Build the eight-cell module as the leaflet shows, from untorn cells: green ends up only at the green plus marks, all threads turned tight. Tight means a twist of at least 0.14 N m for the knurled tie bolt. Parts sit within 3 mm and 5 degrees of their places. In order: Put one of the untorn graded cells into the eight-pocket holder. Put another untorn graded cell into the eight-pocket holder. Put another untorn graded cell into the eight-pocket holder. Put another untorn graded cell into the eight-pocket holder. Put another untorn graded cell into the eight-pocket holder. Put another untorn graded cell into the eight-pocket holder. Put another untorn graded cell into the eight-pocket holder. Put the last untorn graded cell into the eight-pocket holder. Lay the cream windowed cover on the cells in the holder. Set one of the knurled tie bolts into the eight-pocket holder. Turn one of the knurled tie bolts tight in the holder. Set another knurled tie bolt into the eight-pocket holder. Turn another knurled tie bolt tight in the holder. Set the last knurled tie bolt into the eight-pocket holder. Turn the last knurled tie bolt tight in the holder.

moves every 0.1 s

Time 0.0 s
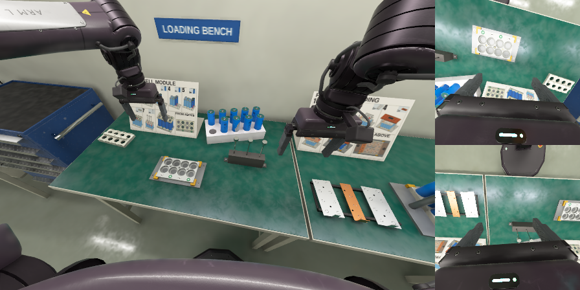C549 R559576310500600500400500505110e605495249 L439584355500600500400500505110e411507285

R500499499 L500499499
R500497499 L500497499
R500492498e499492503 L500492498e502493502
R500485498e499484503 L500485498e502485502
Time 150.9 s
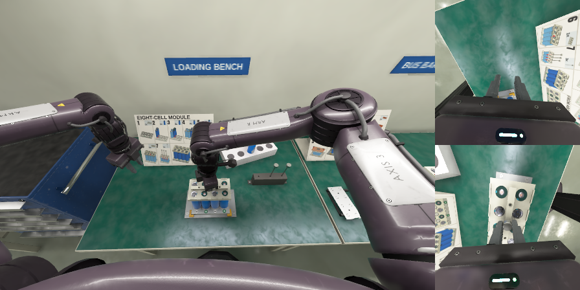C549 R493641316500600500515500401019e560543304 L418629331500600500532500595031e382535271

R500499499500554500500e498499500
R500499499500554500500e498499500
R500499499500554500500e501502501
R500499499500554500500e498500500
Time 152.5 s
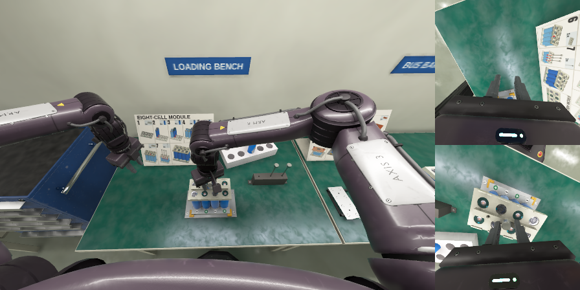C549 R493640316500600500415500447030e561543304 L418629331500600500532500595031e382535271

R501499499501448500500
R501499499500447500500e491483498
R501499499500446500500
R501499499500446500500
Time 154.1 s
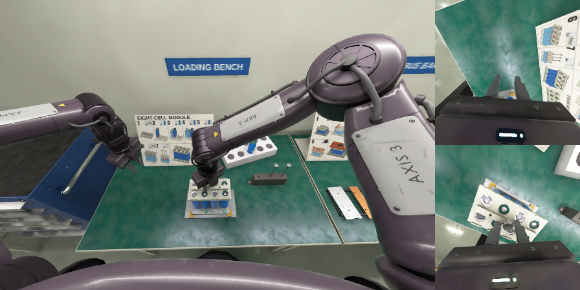C549 R493641316500600500576500564030e549523299 L418629331500600500532500595031e382535271

R501499498500446500500e499501500
R501499498500446500500e500503501
R501499499500447500500e501504502
R501500499500446500500e498501500
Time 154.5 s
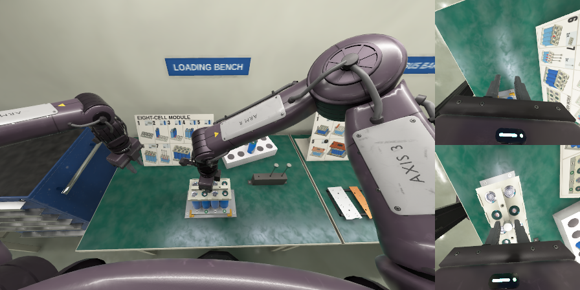C549 R493641316500600500505500600030e550523299 L418629331500600500532500595031e382535271

R501500499500446500500e497501500
R501499499500446500500e499501500
R501499499500446500500e499500500
R502499499500450500500e499502501
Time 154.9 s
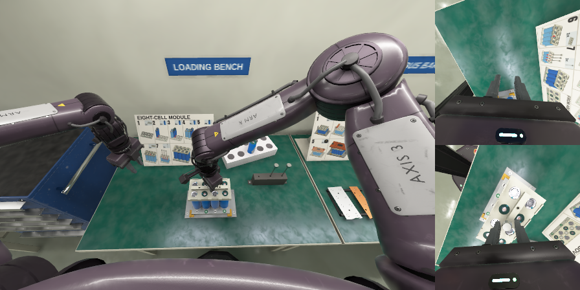C549 R493641316500600500430500571030e549522299 L418629331500600500532500595031e382535271

R501499499500469500500
hold
hold
R501499498500500500500
hold
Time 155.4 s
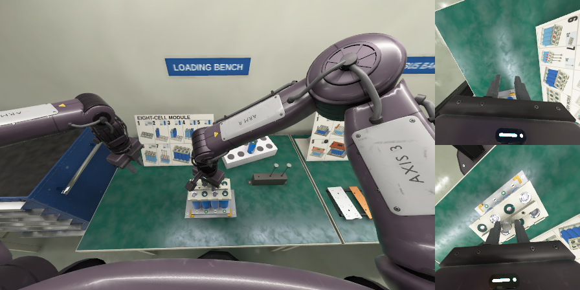C549 R493641316500600500413500549030e549523299 L418629331500600500532500595031e382535271

R501500499500500500470
hold
hold
hold
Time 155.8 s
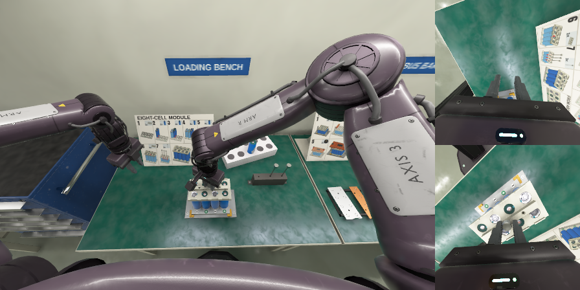C549 R494641316500600500413501549019e549523299 L418629331500600500532500595031e382535271

hold
R500499499
R500499499501504501500
R500499499501523501500
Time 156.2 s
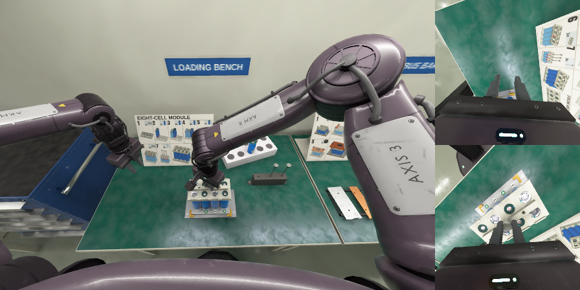C549 R493641316500600500417500556019e549523299 L418629331500600500532500595031e382535271

R500499499500543501500
R500499499500552501500
R500499499500554500500
R500499499500554500500
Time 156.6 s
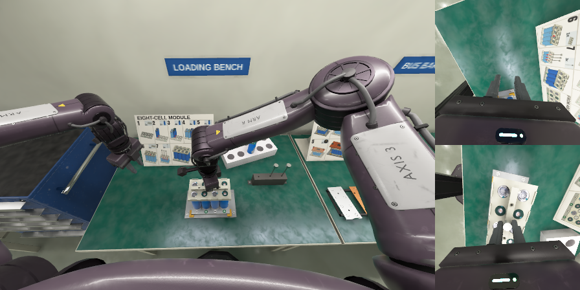C549 R493641316500600500470500595019e554529302 L418629331500600500532500595031e382535271

R500499499500555501500
R500498499500555501500
R500498499500554500500
R500498499500554500500
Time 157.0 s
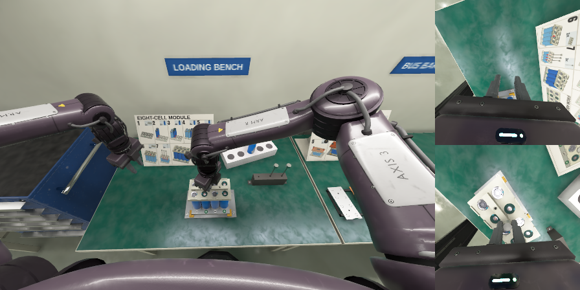C549 R493641316500600500558500581019e558537304 L418629331500600500532500595031e382535271

R500498499500554501500
R500498499500554501500e503514501
R500498499500554500500
R500498499500554500500e501505501
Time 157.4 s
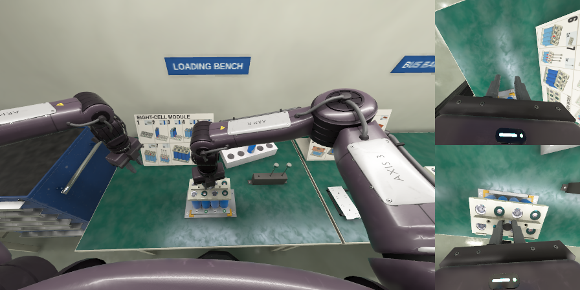C549 R493641316500600500599500512019e561543304 L418628331500600500532500595031e382535270

R500498499500554500500e497496500
R500498499500554500500e498497500
R500498499500554500500e499500500
R500498499500554500500e498500500
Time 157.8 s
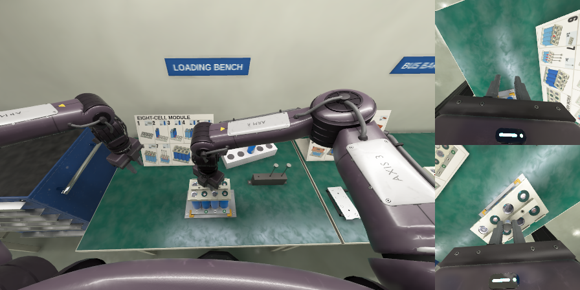C549 R493641316500600500576500435019e561543304 L418629331500600500532500595031e382535271

R500498499500554500500e498500500
R500498499500554500500e498500500
R500498499500554500500e499498500
R500498499500554500500e498501500
